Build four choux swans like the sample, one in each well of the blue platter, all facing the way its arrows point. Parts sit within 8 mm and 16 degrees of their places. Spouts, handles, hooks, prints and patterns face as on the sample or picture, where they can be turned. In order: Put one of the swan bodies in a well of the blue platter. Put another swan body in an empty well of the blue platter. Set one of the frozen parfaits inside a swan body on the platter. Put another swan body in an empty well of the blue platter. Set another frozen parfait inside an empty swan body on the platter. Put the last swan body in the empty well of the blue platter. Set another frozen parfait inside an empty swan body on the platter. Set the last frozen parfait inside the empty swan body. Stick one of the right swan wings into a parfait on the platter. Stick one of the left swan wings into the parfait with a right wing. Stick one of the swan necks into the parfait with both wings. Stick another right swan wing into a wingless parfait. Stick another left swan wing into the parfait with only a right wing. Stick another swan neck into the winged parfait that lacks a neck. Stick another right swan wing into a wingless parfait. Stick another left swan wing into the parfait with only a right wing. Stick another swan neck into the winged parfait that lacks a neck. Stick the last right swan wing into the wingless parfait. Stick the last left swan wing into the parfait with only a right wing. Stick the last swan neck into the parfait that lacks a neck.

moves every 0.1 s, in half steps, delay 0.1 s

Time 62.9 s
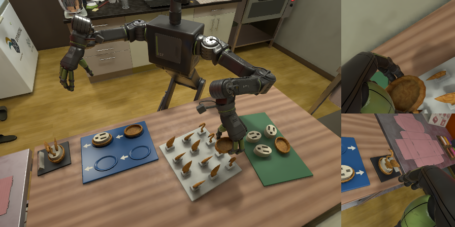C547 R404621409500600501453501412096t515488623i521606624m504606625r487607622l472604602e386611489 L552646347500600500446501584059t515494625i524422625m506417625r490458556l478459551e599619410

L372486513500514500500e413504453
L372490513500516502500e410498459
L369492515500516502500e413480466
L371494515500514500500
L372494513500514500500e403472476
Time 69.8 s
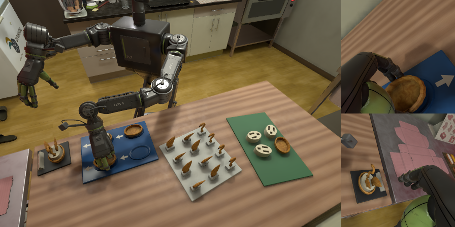C547 R377621385501600501469501405096t515488623i521606624m504606625r487607622l472604602e345611461 L433672342503600499458502591059t515494625i524422626m506417625r490457556l478459551e491624400

L504504503
L504502501
L502502500
L502504502t502493500i499508499
hold
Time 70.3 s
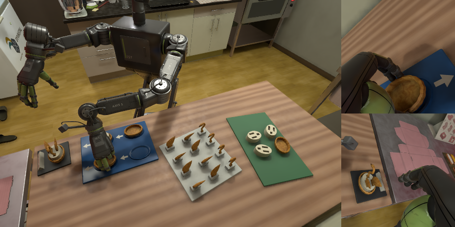C547 R377621385501600501469501405096t515488623i521606624m504606625r487607622l472604602e345611461 L433673342503600499457503590059t515494625i524422626m506417625r490457556l478459551e490625400

L504502503
hold
L502500500
hold
hold
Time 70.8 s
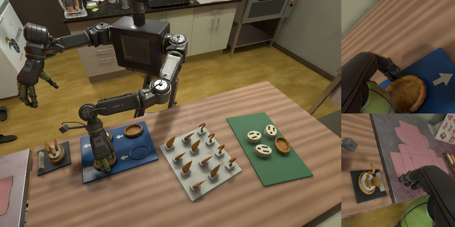C547 R377621385501600501469501405096t515488623i521606624m504606625r487607622l472604602e344611461 L433674342503600499457503590060t516495625i524422626m506417625r490457556l478459551e490625400

hold
Lt500496500i499504499
L504496503t501500500i500501500
Lt500502500i500498500m500498500
Lt500504500i500496500m500495500
Lt500507500i500487499m500492500r500501502l500501502
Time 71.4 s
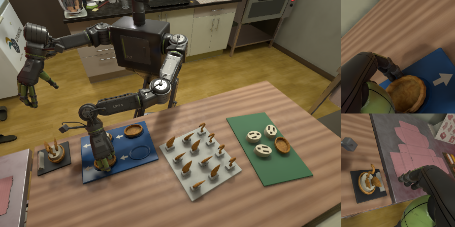C547 R377621385501600501469501405096t515488623i521606624m504606625r487607622l472604602e344611461 L433674342503600499457503590063t516497625i524421626m506416625r490457556l478459551e490625400

Lt499505500i500487499r500502506l500501504
Lt499499500i500492500m500496500r500501504l500501503
Lt499496500i500498500l501501505
Lr500502503
Lr500502504l501501504
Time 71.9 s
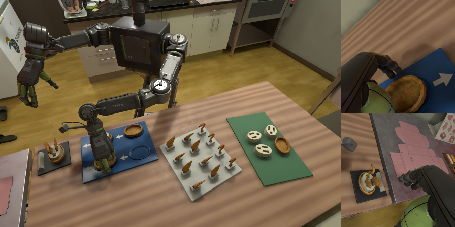C547 R377621385501600501469501405096t515488623i521606624m504606625r487607622l472604602e344611461 L433674342503600499457503590075t515499625i524408625m506409625r490459560l479460557e490625400

L502488502500498500500l500500502
L504470503r500500502l500500501
L521452506500498500500
L553442512500496500500r500499501
L584442520500492500500r500499501
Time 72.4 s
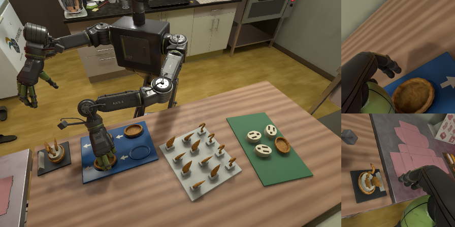C547 R376621385501600501469501405096t515488623i521606624m504606625r487607622l472604602e344611461 L436667343503600498456503590075t515498625i524408625m506409625r490461565l479461559e492623399

L607450526502490500500
L619458530502490500500e609486494
L622466531502490500500e615480503
L624470531500488500500e614460511
Re501500496 L624474531500488500500e616442521
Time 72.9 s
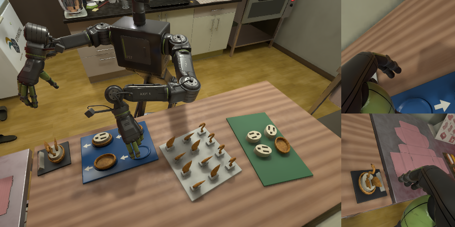C547 R377621385501600501469501405096t515488623i521606624m504606625r487607622l472604602e345611461 L466655350503600499448503585075t515498625i524408625m506409625r490460566l479461559e520619397

L626478531502486500500
L626482531502486500500
Re501502496 L626486533502486500500e601488549
L624484533502486500500
L624484531502486500500
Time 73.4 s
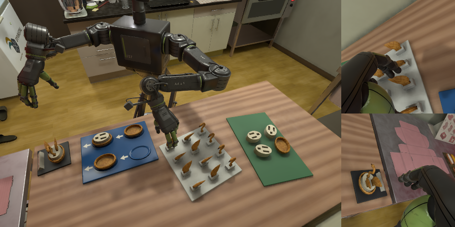C547 R377621385500600501469501405096t515488623i521606624m504606625r487607622l472604602e345611461 L500651357502600499437502578075t515498625i524408625m506409625r490460566l479461559e550611406

L624486531502484500500
L624488531500484500500
L622488531500486500500
L622488531500486498500
L622490533500484498500
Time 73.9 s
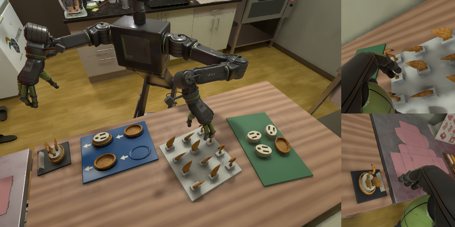C547 R377621385500600501469501405096t515488623i521606624m504606625r487607622l472604602e345611460 L534648365501600500427501568075t515498625i524408625m506409625r490460566l479461559e574610426

L622492533500484500500
L624492533500484500500
L624492531500486500500
L622494531500486500500e526504578
L622494533500486500500e521506571
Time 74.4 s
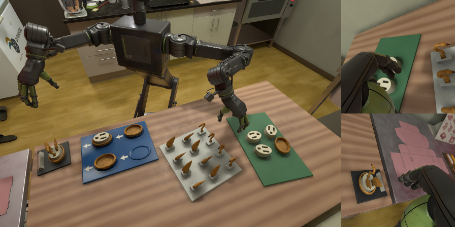C547 R377621385500600501469501405096t515488623i521606624m504606625r487607622l472604602e345611460 L572646374501600501417500556075t515498625i524408625m506409625r490460566l479461559e588610453

L622494533498486500500e517506564
L622496533498486500500
L622500533500488498500
L622502533500488498500
L620504532498488500500
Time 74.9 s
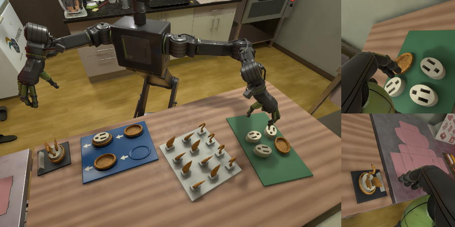C547 R377621385500600501469501405096t515488623i521606624m504606625r487607622l472604602e345611460 L606646382500600501411500546075t515498625i524408625m506409625r490460566l479461559e591611468

L609508528498490500500
L591512525500492498500
L564518518500492498500e501506504
L531524510
L509520504498496500500
